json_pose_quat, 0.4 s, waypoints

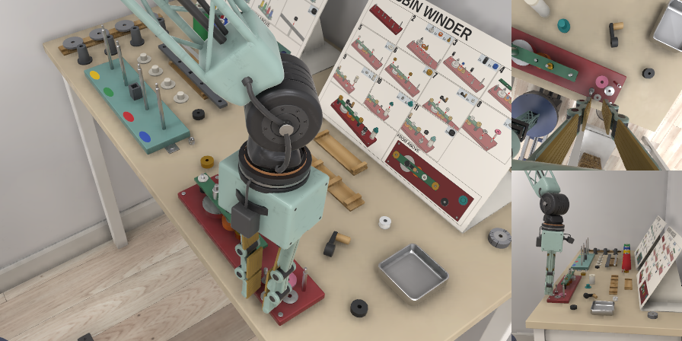R 625 -453 869, -10 -3 -99, 26 -97 0, 29. Camera 358 -846 1602, 39 59 -71, 83 -56 -1
{"arm": {"position": [0.625, -0.453, 0.869], "rotation": [0.009, 0.990, 0.130, -0.052], "gripper": 0.029}}

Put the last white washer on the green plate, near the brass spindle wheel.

{"arm": {"position": [0.624, -0.453, 0.853], "rotation": [0.009, 0.990, 0.129, -0.052]}}
